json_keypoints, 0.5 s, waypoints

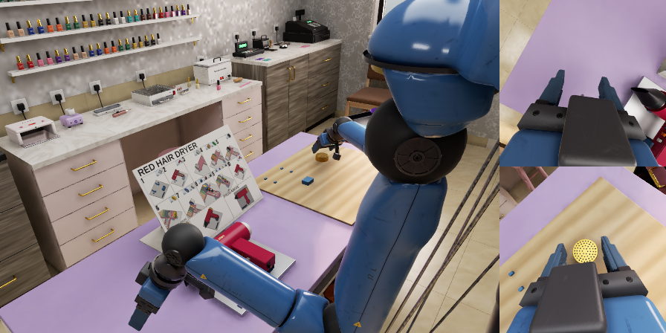R 652 -643 62, 58 -40 -71, -57 -82 0, 68. L 501 386 120, 46 19 -87, 38 -93 0, 67. Base. Camera -31 661 730, 57 -68 -46, -78 -63 -4
{"right": {"points": [582.3, -595.0, 146.6, 677.0, -607.5, 61.8, 626.7, -679.4, 61.6]}, "left": {"points": [445.2, 364.1, 223.6, 517.1, 346.3, 119.7, 484.5, 426.6, 119.6]}, "base": [0.0, 0.0, 0.000]}

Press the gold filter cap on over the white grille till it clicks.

{"right": {"points": [582.7, -595.3, 113.5, 677.4, -607.9, 28.7, 627.1, -679.7, 28.5]}, "left": {"points": [446.1, 363.7, 224.1, 517.7, 346.1, 120.0, 484.9, 426.3, 120.0]}}
